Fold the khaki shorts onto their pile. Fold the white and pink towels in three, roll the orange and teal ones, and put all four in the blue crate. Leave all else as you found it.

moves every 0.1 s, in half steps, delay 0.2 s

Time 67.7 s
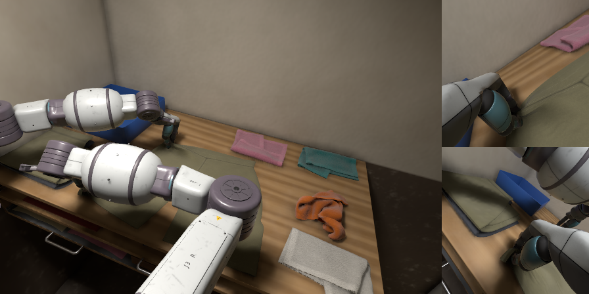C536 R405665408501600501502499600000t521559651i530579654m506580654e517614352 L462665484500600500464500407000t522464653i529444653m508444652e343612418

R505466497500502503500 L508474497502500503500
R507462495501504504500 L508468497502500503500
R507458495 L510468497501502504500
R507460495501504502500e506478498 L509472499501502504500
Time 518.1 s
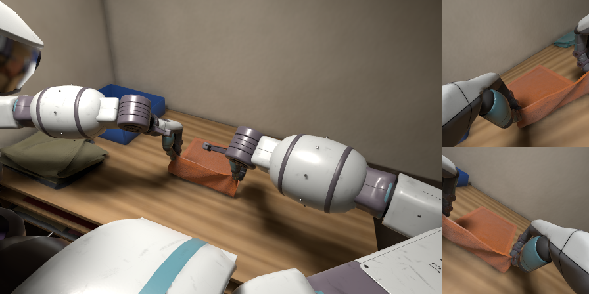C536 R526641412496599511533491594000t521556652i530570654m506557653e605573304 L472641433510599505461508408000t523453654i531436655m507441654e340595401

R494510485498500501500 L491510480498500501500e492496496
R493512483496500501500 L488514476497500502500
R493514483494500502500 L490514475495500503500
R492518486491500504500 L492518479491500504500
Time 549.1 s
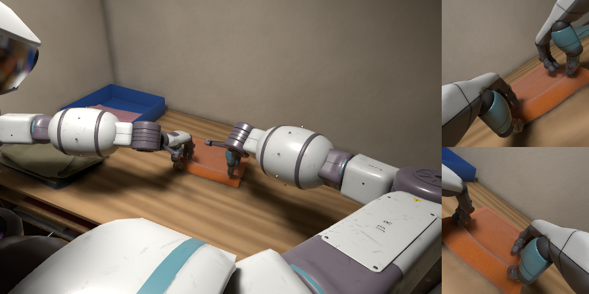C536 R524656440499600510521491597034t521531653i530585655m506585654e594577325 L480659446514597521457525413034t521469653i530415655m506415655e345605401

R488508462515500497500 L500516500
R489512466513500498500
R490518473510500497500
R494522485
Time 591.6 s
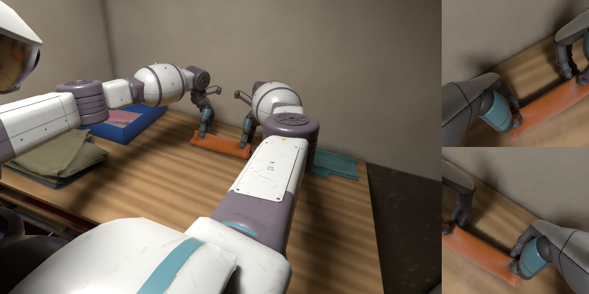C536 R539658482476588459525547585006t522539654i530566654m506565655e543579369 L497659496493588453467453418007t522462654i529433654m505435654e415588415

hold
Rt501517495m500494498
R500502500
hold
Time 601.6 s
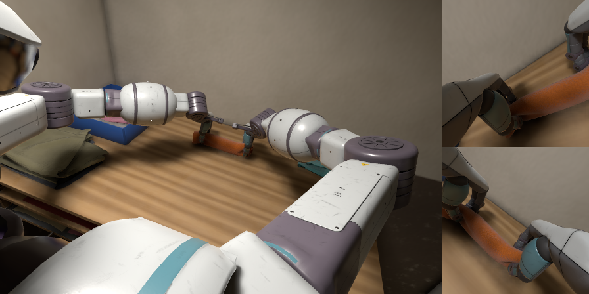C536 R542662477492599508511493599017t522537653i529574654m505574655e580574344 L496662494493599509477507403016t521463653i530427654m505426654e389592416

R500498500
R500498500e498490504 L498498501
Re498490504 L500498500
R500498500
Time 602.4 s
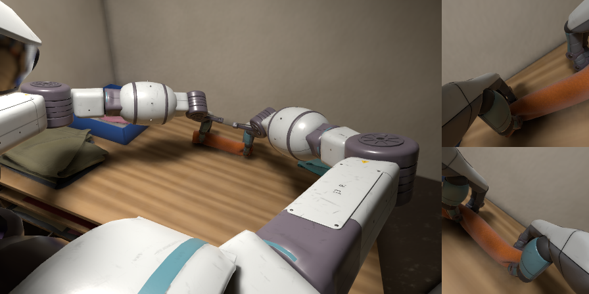C536 R542661477492599508511493599017t522537653i529574654m505574655e580572344 L496661494493599509477507403015t521463652i530427654m505426654e389592416

R500498500 L500498500
hold
R500498500 L500498500
hold
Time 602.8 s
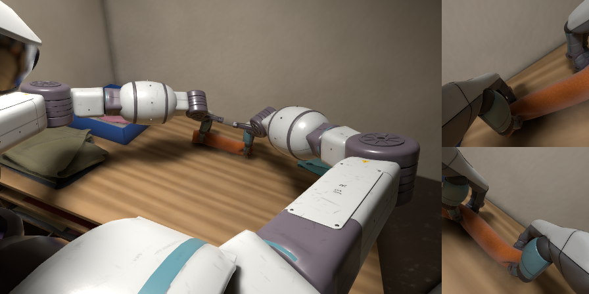C536 R542660478492599508511493599017t522537653i529574654m505574655e580572344 L496661494493599509477507403015t521463652i530427654m505426654e389591416

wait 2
R500496500 L498496501
R500492500 L498492501
R500482500 L498482501e498484504
R499476498 L499476498
R499468498 L497468500
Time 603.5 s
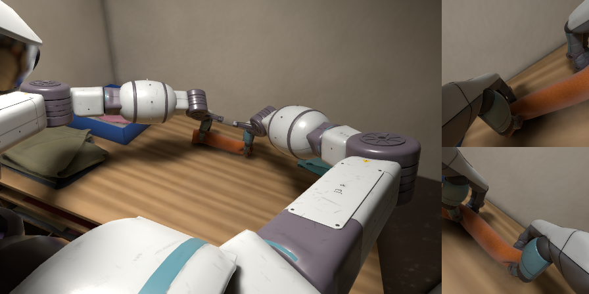C536 R542659478492599508511493599017t522537653i529574654m505574655e580572344 L496660495493599509477507403015t521463652i530427654m505426654e388591416

R499464498 L497466500501500502500
R497464500502500499500 L498462501503500500500
R498464501 L498462501
R500468500 L498468501
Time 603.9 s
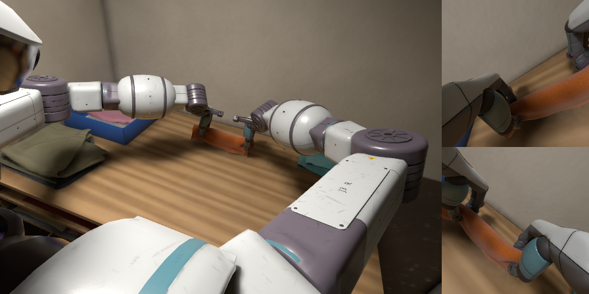C536 R541654477492599508511493599017t522537653i529574654m505574655e581569343 L496655494493599509477507403015t521463652i530427654m505426654e387588417

R497470500e503480498 L498472501
R497480500e502482499 L497482500500500500500e497486502
R497488500 L497490500
L498492501
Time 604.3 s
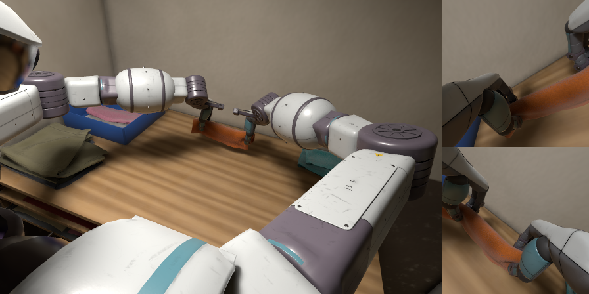C536 R541646477493599509512492599017t522537653i529574654m505574655e582565342 L496646495493599510477508403015t521463652i530427654m505426654e386585417

Rm501497499 L500498500
hold
R501498502
hold
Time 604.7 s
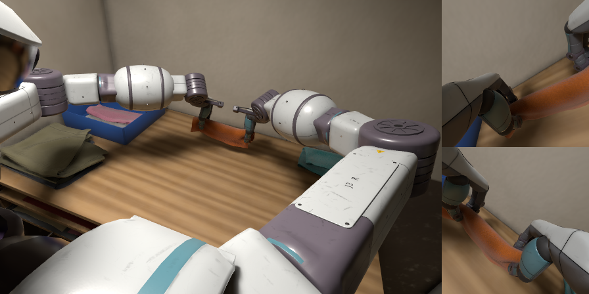C536 R540644477493599509511492599017t522537653i529574654m506574655e582564342 L495645495494599510477508403015t521463652i530427654m505426654e386583417

R500496500 L498498501
R494494499503500500500 L495494503
R487484502 L489484508502502499500
R476474505503502500500 L479472515504504499500
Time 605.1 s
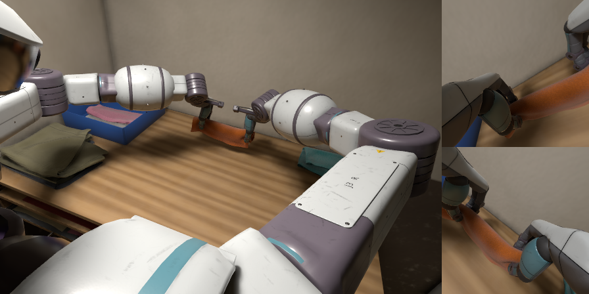C536 R541644477493599509511492599017t522537653i529574654m506574655e582564342 L495645495494599510477508403015t521463652i530427654m505426654e386583417

R466462507502504499500 L471462521504504499500
R457458508503508498500 L464456525504506499500
R452458512504508499500e483476517 L460456531503508498500e463476499
R452462515504510499500e478476521 L460460533503510498500e462476498
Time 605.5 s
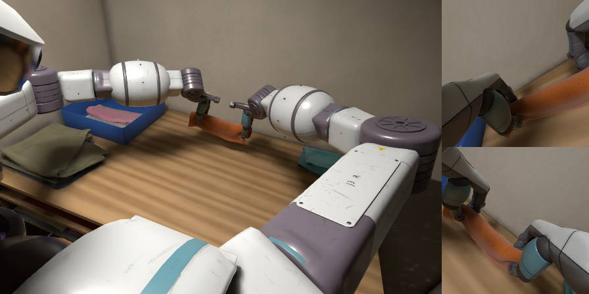C536 R536639478493599511513490599016t522537653i529574654m506574655e581562343 L492639498494599513475511404015t521463652i530427654m505426654e382581417

R450466516503510498500e474480526 L458466534503510498500
R448476517502510499500e471488528 L457474536502510499500
R446480521502512499500e466492531 L455480537502512499500
R446478524503512498500e461490532 L457476540503514498500
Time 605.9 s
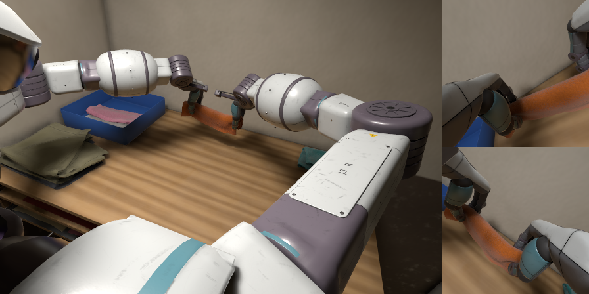C536 R526630481494599515520486597016t522537653i529574654m506574655e577557347 L483631504496599516469514406015t521463652i530427654m505426654e374577417

R443480523503514498500e457492536 L453482541503514498500
R440484523502516499500e452496539 L451484542502514499500
R439486524502516499500e447494540 L451488542502516499500
R438488527502516499500e443494540 L452488546502518499500
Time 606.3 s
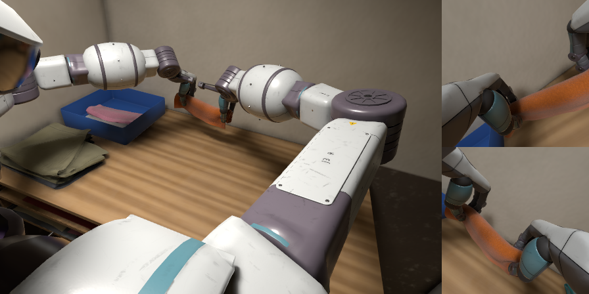C536 R515626486496598517528485595016t521537653i529574654m506574655e569556354 L474626512498598517460515410015t522462652i530427654m505426654e367575416

R441490527502518499500e440494540 L454490545502518499500m501503500
R444496525502516499500e441500537 L456494541502516499500
R453496521502514499500e448500530 L463496534502512499500
R469496515502510499500 L476496525502510499500i499505499m500503499
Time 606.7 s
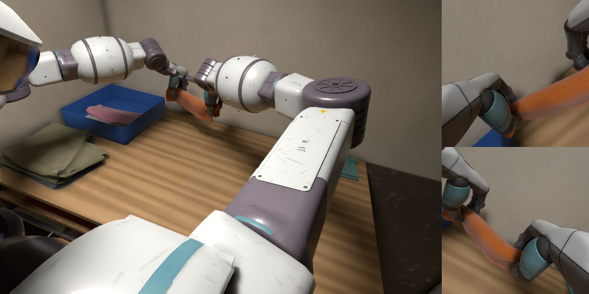C536 R503624490498598518538484591016t521537653i529573654m506574655e557555362 L465624521500598518451516415015t522462652i530427654m505426654e363574415

R483502507 L488502511
R494502502 L496502505
Lm500503499
Lt500493499
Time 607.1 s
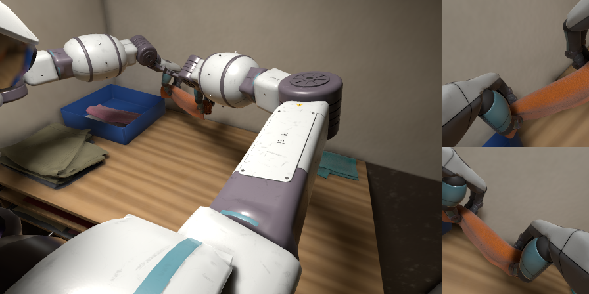C536 R494624494500598519546483587016t520537652i529573654m506574655e548555367 L458624527502598519443517419015t522462652i529427654m506427654e362574414

R502500499500502500500
Lt500494499
Lt500495499i500504499
L500500500t499497499i500503499 B501500503
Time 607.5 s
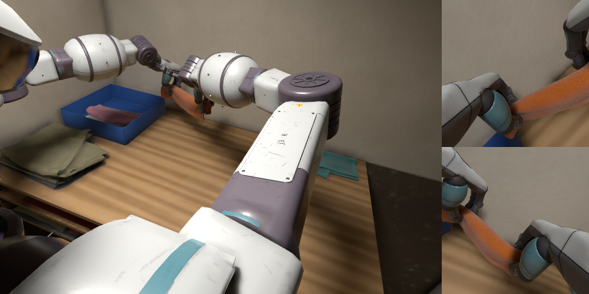C536 R494623494500598519546483587016t520537652i529573654m506574655e548555367 L458623527502598519443517419015t522463653i529427655m506427655e362574414

Li500502500m500502500 B505499513
Lt499498500 B512497530
B518495547
R496506505499500498500 B523495560
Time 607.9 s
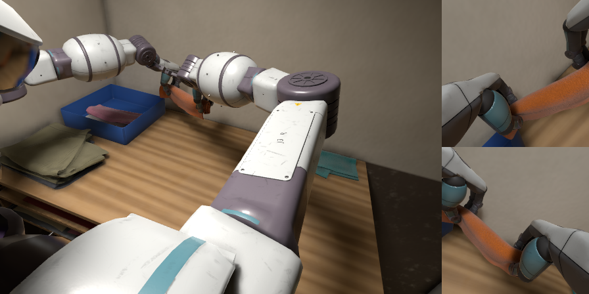C536 R492623495500598519546483587016t520537652i529573654m506574655e547555369 L456623528502598519445517419016t522464653i529427655m506427655e360574414

R496506505 B527495567
B528495569
B526494566
B522495557
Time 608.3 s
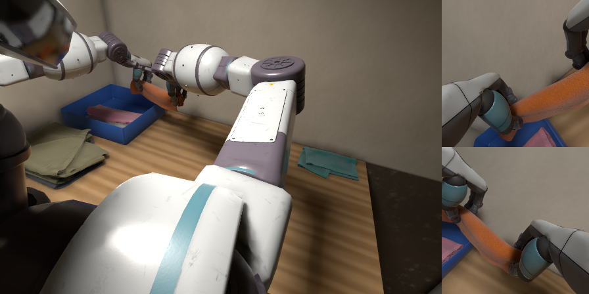C536 R460624509497598519531483594016t521537653i529573654m506574655e535555393 L419624535499598519458517411017t522465654i529427655m506427655e343574407

B517496544
B510498527
hold
hold
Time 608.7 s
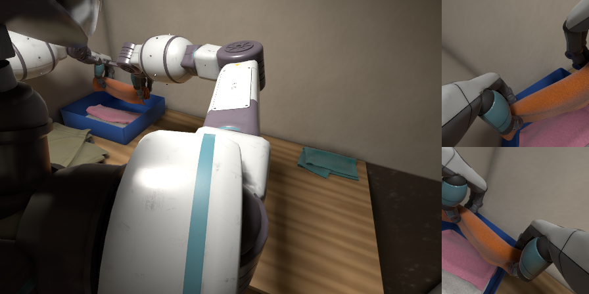C536 R427624517495598518516483597016t522537653i529573654m506574655e517555416 L382624536496598519473517405017t521465654i529427655m506427655e326574396

hold
hold
hold
hold
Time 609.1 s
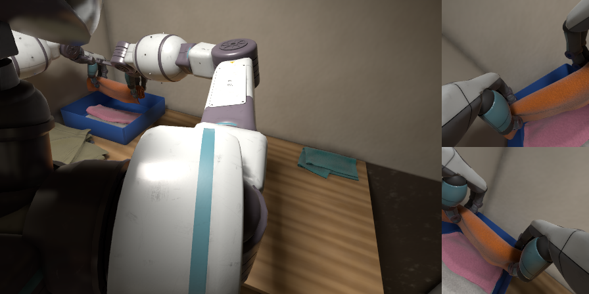C536 R420623517494598518513483598016t522537653i529573654m506574655e515555418 L375623535496598519476517405017t521465654i529427655m506427655e325574395

hold
hold
hold
hold
